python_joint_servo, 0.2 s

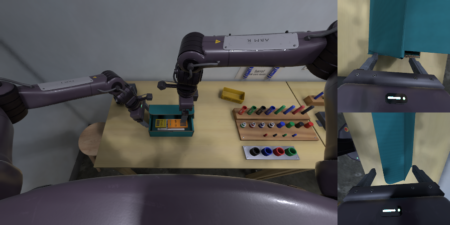R joints 100 23 -106 103 -76 3 78, 453 -60 1025, 7 0 -100, 100 0 7, 105. L joints 76 40 -104 88 -51 5 46, 487 112 885, 0 -36 -93, -100 0 0, 90. Torso joints 828. Base. Head 0 58. Camera 118 1 1525, 53 0 -85, 0 -100 0
right.servo_j([1.745, 0.410, -1.849, 1.791, -1.318, 0.047, 1.370])
right.gripper.move(0.105)
left.servo_j([1.323, 0.694, -1.809, 1.528, -0.894, 0.084, 0.807])
left.gripper.move(0.090)
torso.move(0.828)
base.move(0.000, 0.000, 0.000)
head.move(0.001, 1.013)

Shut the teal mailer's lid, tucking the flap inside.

right.servo_j([1.745, 0.408, -1.850, 1.779, -1.318, 0.052, 1.360])
left.servo_j([1.303, 0.666, -1.827, 1.494, -0.883, 0.064, 0.802])
torso.move(0.827)
